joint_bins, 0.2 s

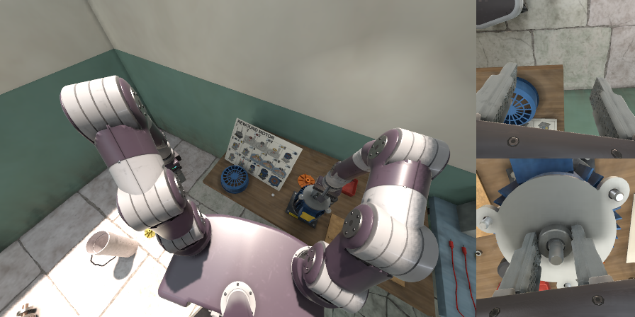R joints 13 21 40 100 -1 18 5, 386 -265 197, 0 -1 -100, 29 96 -1, 35. L joints 42 6 25 122 0 26 -71, 270 378 297, 0 0 -100, 47 88 0, 80. Torso joints 849. Base. Camera 11 20 914, 55 16 -82, 27 -96 0

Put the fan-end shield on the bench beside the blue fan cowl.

128 121 125 132 128 134 127 69 128 128 128 128 128 128 128 217 128 128 128 128
